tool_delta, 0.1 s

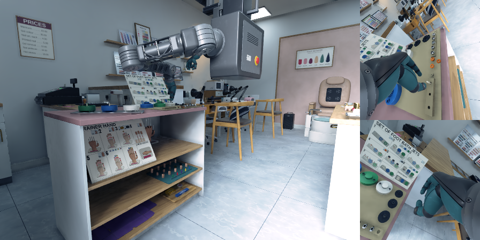R 96 -186 1611, 0 100 0, -75 -1 66, 11, tips 17 29 107, 17 65 108, 7 44 74, -10 40 66. L -57 42 1294, -10 99 6, -18 4 -98, 12, tips 15 -27 124, 15 -66 126, 6 -43 75, -10 -40 66. Base. Camera 916, 0 15 99, 100 0 0

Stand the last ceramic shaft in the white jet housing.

R500500500500500500501t500499500i500500500m500500500r500500499 L501501504496510493500t500500500i499500500m500500500r500500500 B500500500
